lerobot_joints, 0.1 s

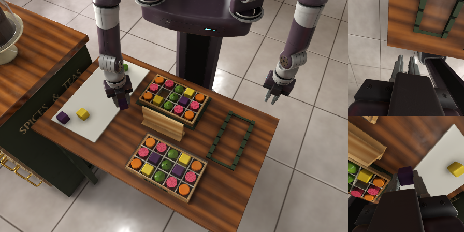R joints 3 38 32 93 -1 17 -35, 434 -212 101, 0 0 -100, 53 -85 1, 36. L joints 36 13 59 97 1 10 -51, 292 353 113, 1 0 -100, -26 -97 0, 16. Torso joints 782. Base. Camera 952 122 939, -51 -12 -85, -24 97 0
{"right_j1.pos": 3.4, "right_j2.pos": 37.9, "right_j3.pos": 31.6, "right_j4.pos": 93.2, "right_j5.pos": -0.8, "right_j6.pos": 17.0, "right_j7.pos": -34.9, "right_grip.pos": 38, "left_j1.pos": 35.7, "left_j2.pos": 12.5, "left_j3.pos": 59.4, "left_j4.pos": 97.2, "left_j5.pos": 0.7, "left_j6.pos": 10.4, "left_j7.pos": -51.3, "left_grip.pos": 17, "t1.pos": 781.6, "forward.pos": 0.0, "left.pos": 0.0, "turn_left.pos": 0.0}

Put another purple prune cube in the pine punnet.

{"right_j1.pos": -0.6, "right_j2.pos": 34.3, "right_j3.pos": 34.5, "right_j4.pos": 98.5, "right_j5.pos": 1.0, "right_j6.pos": 12.6, "right_j7.pos": -41.7, "right_grip.pos": 35, "left_j1.pos": 35.7, "left_j2.pos": 12.5, "left_j3.pos": 59.4, "left_j4.pos": 97.2, "left_j5.pos": 0.9, "left_j6.pos": 10.4, "left_j7.pos": -51.5, "left_grip.pos": 17, "t1.pos": 781.6, "forward.pos": -0.1, "left.pos": 0.0, "turn_left.pos": 0.0}
